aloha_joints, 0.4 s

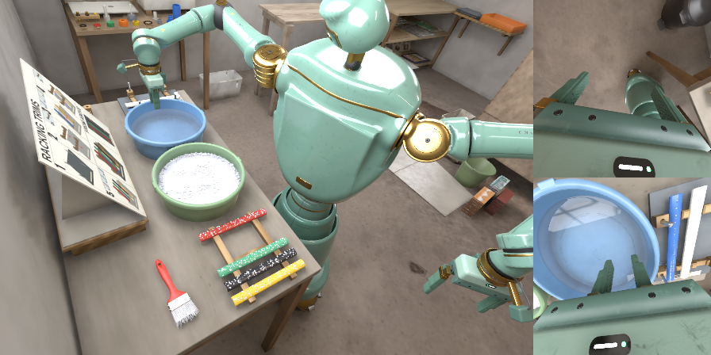R joints 81 116 -82 109 -113 93 -14, 264 -596 905, -1 0 -100, -35 -94 0, 32. L joints 42 120 -47 130 124 -76 59, 300 470 936, 1 0 -100, 34 -94 0, 110. Torso joints 255. Base. Camera 823 216 1520, -63 -33 -70, -59 79 15
[0.725, 2.093, -0.815, 2.262, 2.166, -1.320, 1.023, 1.00, 1.412, 2.016, -1.432, 1.903, -1.969, 1.622, -0.237, 0.29, 0.255, 0.000, 0.000, 0.000]

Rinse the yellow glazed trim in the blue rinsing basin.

[0.724, 2.091, -0.816, 2.262, 2.164, -1.319, 1.023, 1.00, 1.409, 1.867, -1.365, 2.100, -2.052, 1.686, 0.088, 0.29, 0.256, 0.000, 0.000, 0.000]
